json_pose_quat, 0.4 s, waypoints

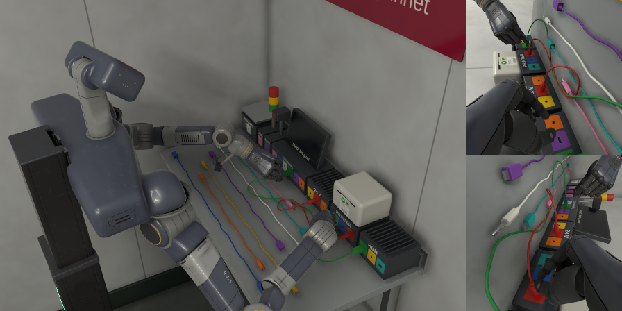R 585 -231 61, 72 -7 -69, 10 100 0, 0, tips 15 39 124, 16 53 125, 7 43 70, -10 41 62, -22 40 56. L 597 76 84, 71 -2 -71, 4 100 0, 5, tips 15 -32 124, 15 -62 125, 7 -44 74, -10 -40 66, -21 -39 59. Base. Camera -183 -990 1091, 41 71 -57, 85 -52 -5
{"right": {"position": [0.585, -0.231, 0.061], "rotation": [0.394, 0.045, 0.918, -0.019], "gripper": 0.000, "thumb": [0.015, 0.039, 0.124], "index": [0.016, 0.053, 0.125], "middle": [0.007, 0.043, 0.070], "ring": [-0.010, 0.041, 0.062], "little": [-0.022, 0.040, 0.056]}, "left": {"position": [0.597, 0.076, 0.084], "rotation": [0.383, 0.017, 0.924, -0.006], "gripper": 0.005, "thumb": [0.015, -0.032, 0.124], "index": [0.015, -0.062, 0.125], "middle": [0.007, -0.044, 0.074], "ring": [-0.010, -0.040, 0.066], "little": [-0.021, -0.039, 0.059]}, "base": [0.000, 0.000, 0.000]}

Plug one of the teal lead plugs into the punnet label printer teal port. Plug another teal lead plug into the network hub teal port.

{"right": {"position": [0.563, -0.190, 0.075], "rotation": [0.379, 0.262, 0.881, -0.108], "gripper": 0.005, "thumb": [0.015, 0.033, 0.124], "index": [0.016, 0.060, 0.125], "middle": [0.007, 0.043, 0.074], "ring": [-0.010, 0.041, 0.064], "little": [-0.021, 0.039, 0.060]}, "left": {"position": [0.604, 0.188, 0.079], "rotation": [0.374, -0.214, 0.899, 0.084], "thumb": [0.015, -0.032, 0.125], "index": [0.016, -0.062, 0.126], "ring": [-0.010, -0.041, 0.065], "little": [-0.021, -0.039, 0.060]}}
